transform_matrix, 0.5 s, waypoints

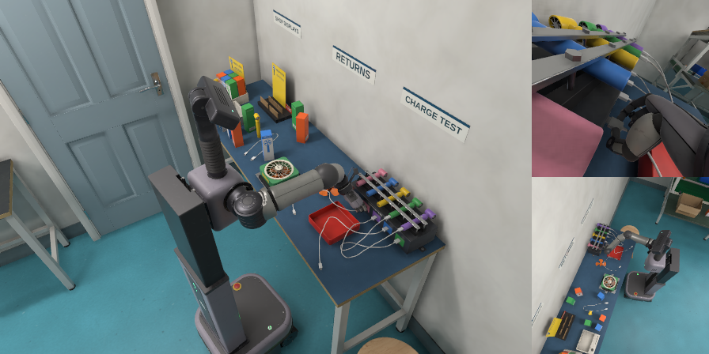R 579 -217 35, 38 -13 -91, -27 -96 2, 6, tips 13 26 91, 16 50 92, 6 38 53, -8 36 47. Base. Camera -311 -869 1260, 39 61 -69, 79 -60 -9
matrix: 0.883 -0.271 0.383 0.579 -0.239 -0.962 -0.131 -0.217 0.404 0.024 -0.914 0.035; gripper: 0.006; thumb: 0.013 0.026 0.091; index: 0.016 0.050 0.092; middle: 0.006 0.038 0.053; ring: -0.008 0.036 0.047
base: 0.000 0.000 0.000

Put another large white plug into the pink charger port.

matrix: 0.854 -0.284 0.435 0.585 -0.242 -0.958 -0.151 -0.217 0.460 0.024 -0.888 0.035; gripper: 0.000; thumb: 0.017 0.046 0.080; index: 0.019 0.031 0.077; middle: 0.006 0.038 0.052
